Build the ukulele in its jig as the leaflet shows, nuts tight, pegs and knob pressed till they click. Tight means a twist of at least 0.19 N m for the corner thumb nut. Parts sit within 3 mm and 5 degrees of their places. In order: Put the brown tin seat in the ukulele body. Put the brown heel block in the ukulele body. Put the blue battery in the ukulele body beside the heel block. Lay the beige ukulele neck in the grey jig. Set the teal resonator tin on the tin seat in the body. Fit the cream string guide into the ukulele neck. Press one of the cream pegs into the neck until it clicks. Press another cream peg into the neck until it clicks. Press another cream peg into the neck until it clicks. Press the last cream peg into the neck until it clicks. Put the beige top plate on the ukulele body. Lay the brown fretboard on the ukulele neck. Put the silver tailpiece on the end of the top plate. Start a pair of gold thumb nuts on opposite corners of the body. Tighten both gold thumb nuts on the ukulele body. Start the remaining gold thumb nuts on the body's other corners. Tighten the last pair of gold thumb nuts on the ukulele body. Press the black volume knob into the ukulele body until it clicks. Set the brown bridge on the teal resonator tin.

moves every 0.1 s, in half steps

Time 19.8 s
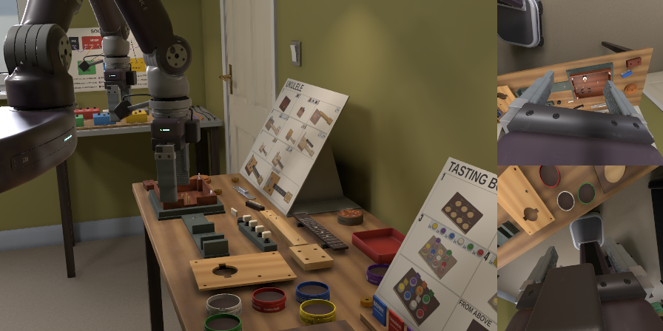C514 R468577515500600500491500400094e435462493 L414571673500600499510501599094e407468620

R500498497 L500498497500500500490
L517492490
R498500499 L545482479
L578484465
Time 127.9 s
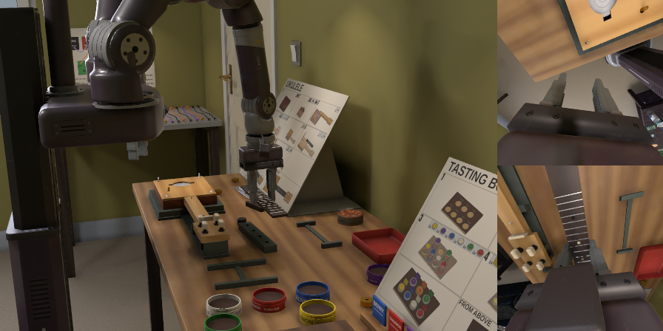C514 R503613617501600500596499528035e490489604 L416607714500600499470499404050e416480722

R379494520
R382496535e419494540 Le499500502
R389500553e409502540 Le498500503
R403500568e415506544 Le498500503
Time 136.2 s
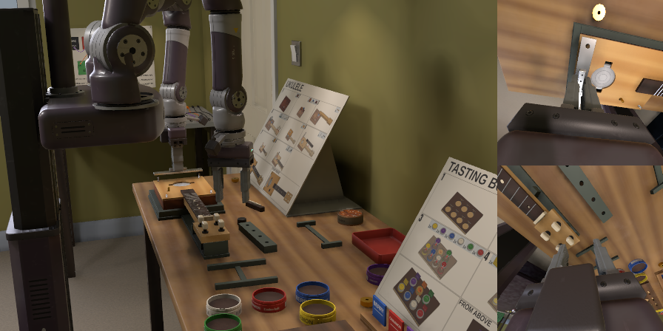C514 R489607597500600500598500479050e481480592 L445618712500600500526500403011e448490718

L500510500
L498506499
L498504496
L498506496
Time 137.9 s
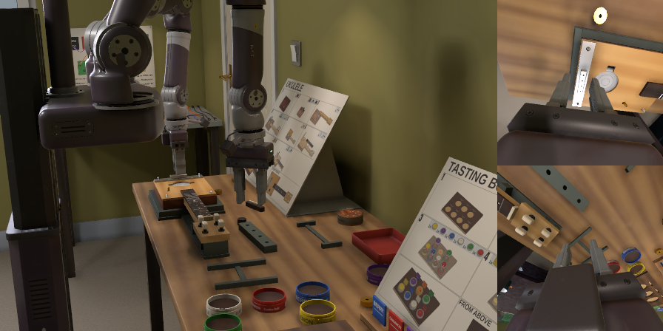C514 R502605582500600501593500464038e495477579 L446618714500600500523500403038e448490718

R576498417498528499500 L552480544499522502500
R568496431498524499500 L553490549499522502500
R550494450498518499500 L539496538500518500500
R537494463500514500500 L527498527501514498500
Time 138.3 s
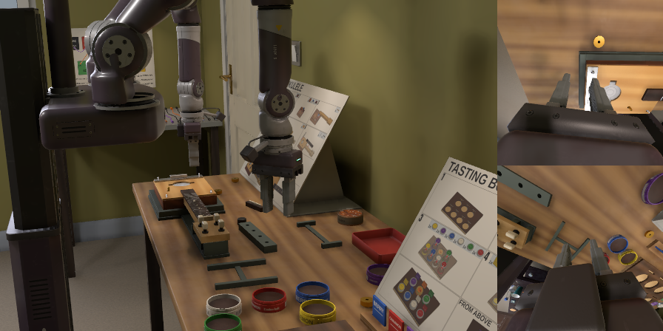C514 R515605568500600500586500449038e505478567 L457616723499600499508499400038e452488717

R530496470500510500500 L522498521501512498500
R524500471501510498500 L520498520500512500500
R524502471501512498500 L523498519500512500500
R524502471500512500500 L525498521500510500500
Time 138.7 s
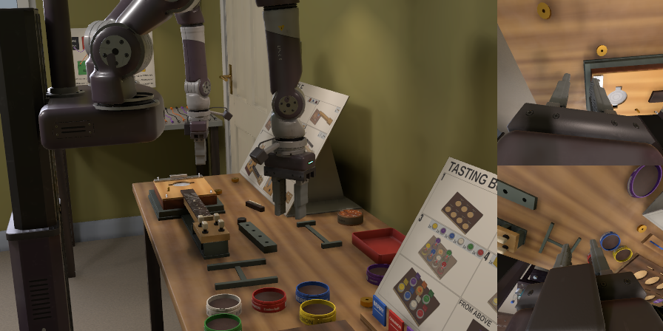C514 R521605562500600500581500442038e506479562 L462616728499600499499499400038e454489716

R531502461500514500500 L531500528500514500500
R556508434500524500500 L553506549501526498500
R577516412500532500500 L572510568501536498500
R588524401498536499500 L580520574500540500500
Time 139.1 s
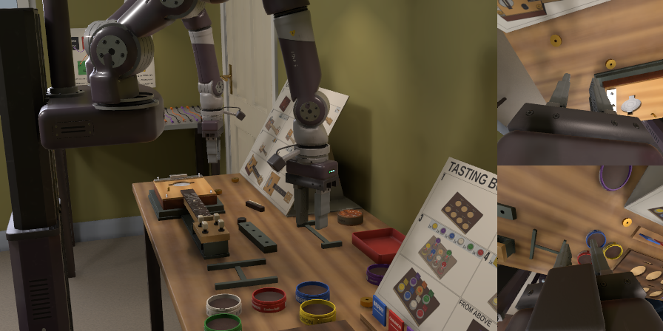C514 R532607549499600501570501429038e508484552 L473618738499600499481499402038e457494717

R585534401498536499500 L576532568500536500500
R580550405498534499500 L556548551501530498500
R569564419498530499500 L532552531501522498500
R548576441498524499500 L514540515
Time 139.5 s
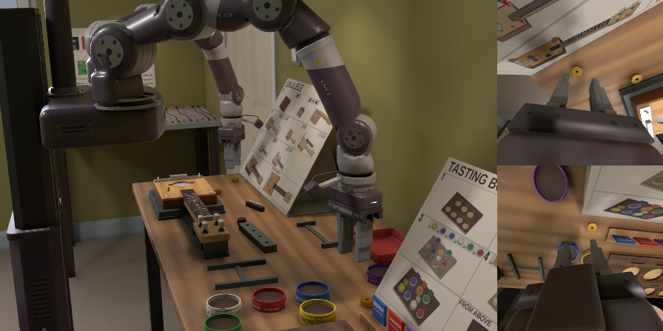C514 R549618530499600501551501414038e512502541 L485627749498600499459498409038e462510719

R528576466500518497500 L504522505
R511552485498510496500
R502524497
R499508502 L496498499501500498500
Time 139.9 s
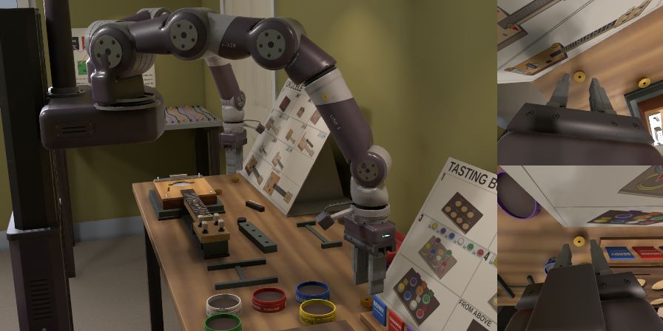C514 R553629525500600500543500410038e514516538 L486630749499600499458499409038e462514719

hold
hold
hold
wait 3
R499498502
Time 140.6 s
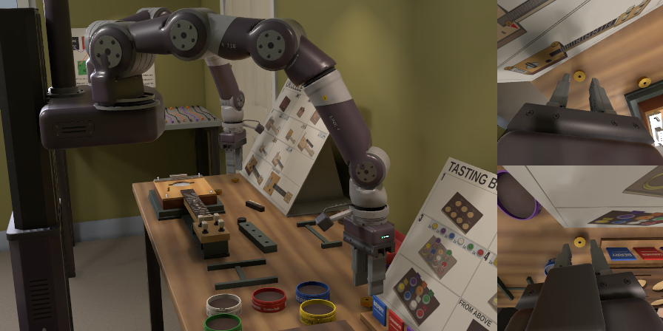C514 R553630525500600500543500410038e514516539 L486630749499600500458499409038e462513719

hold
hold
R496516499 L500516500
R496532499 L500534500501500498500
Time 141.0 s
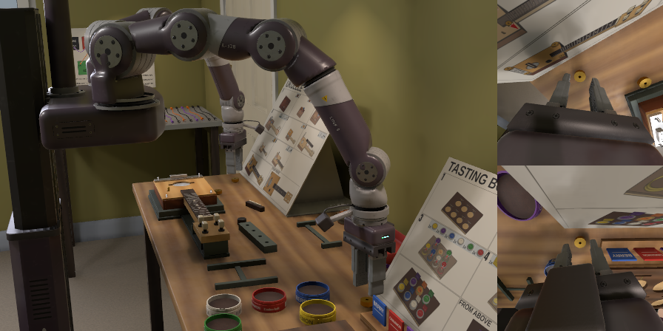C514 R553631526500600500543500410038e514517539 L486631750499600500458499409038e462515719

R497532500 L500534500
R498522499 L500522500
R498514499 L499512502
R498508499 L497508498
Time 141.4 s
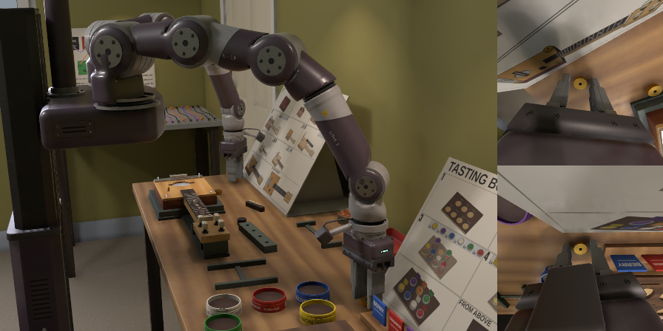C514 R553637526500600500543500410038e514523539 L486637750500600500458500409038e462520719

R498502499 L498502499
hold
hold
hold
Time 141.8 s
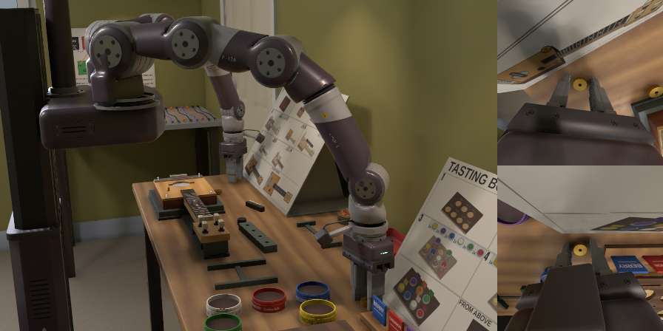C514 R553637525500600500543500410038e514523539 L486638749500600500458500409038e462521719

R500498500500500500462 L497498500498500499462
hold
hold
hold
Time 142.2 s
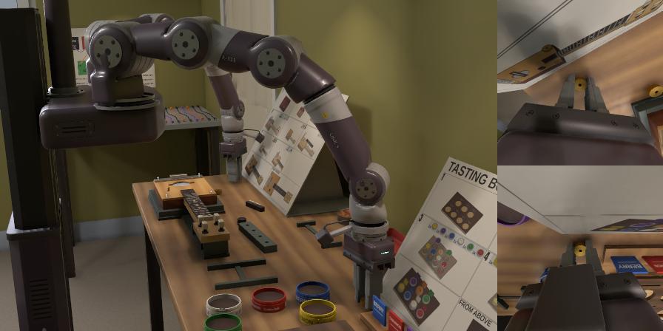C514 R553637526500600500543500410022e514523539 L486638750500600499458500409022e462521720

R497482500 L498484499
R496450499 L498456499502500501500
R494418508500490500500 L492434497
R487400525500474500500 L480428493
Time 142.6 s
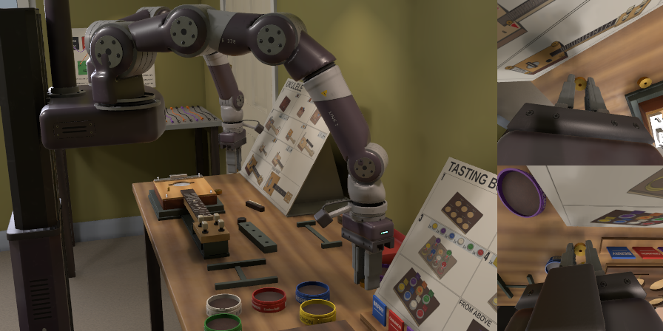C514 R553625527501600500548499412022e514513539 L485628749500600501458501409022e462513719

R476414557502452501500 L482432484500498500500
R462446592502430501500 L495438469500496500500
R455476611500414503500 L515450442500492500500
R456492614500406503500 L530464413497488500500
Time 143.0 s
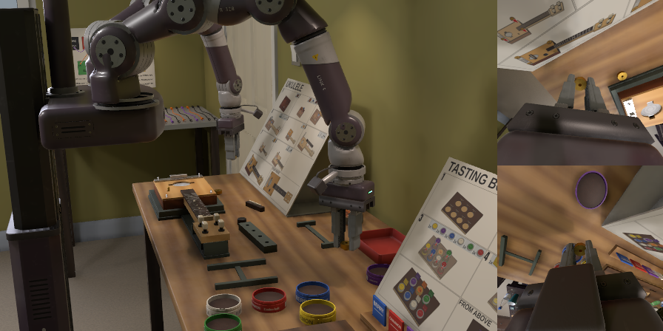C514 R545615546500600499586499449022e513497550 L486616741501600502462502407022e462498715

R457498610502406501500 L538478391497486500500
R457498605502406501500 L539488382498486499500
R458498601502406501500 L538496384498484499500
R458498601503406500500 L538498384497484500500
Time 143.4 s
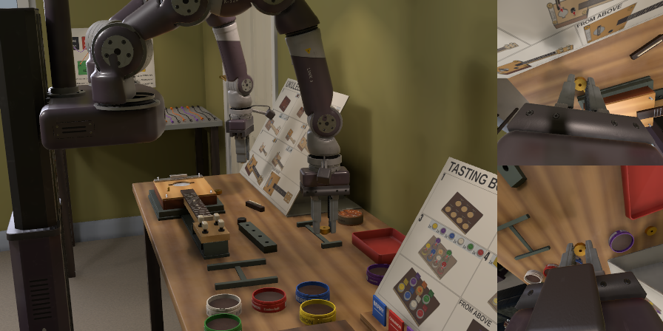C514 R537615568500600500599500516022e512492565 L495614717500600501473501404022e471491702

R458498601503406500500 L538498384497484500500
R461498600500404500500 L538500381497484500500
R459498599500406500500 L539500382498484499500
R458498601502406501500 L539498382498486499500
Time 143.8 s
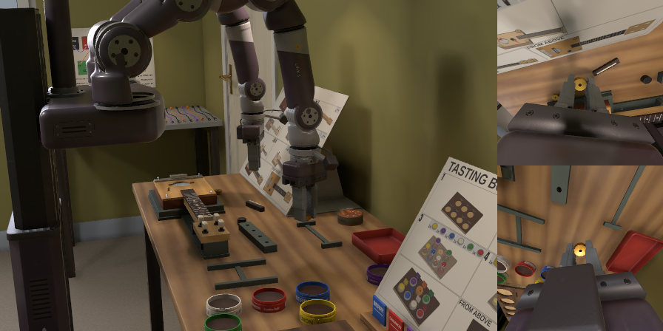C514 R528615590500600499566500575022e509490582 L503614692500600501484501401022e480490685

R457500605502406501500 L536498390497488500500
R456500607503406500500 L532500402497490500500
R455498611503406500500 L521500431498492499500
R454498617502406501500 L508498466
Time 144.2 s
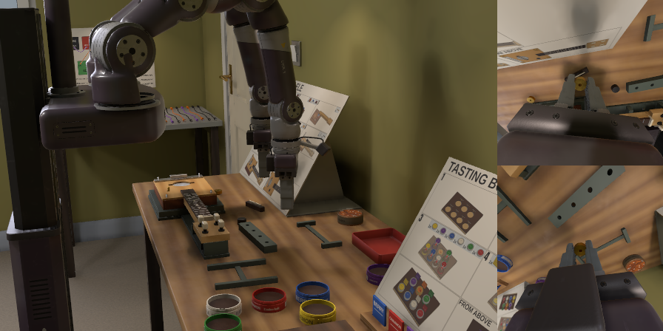C514 R520615613501600500503500600022e502491600 L509614675500600501491501400022e485490671

R453498614502414501500
R457498602502430501500 L498500499
R470498575503452500500
R485498534503478500500
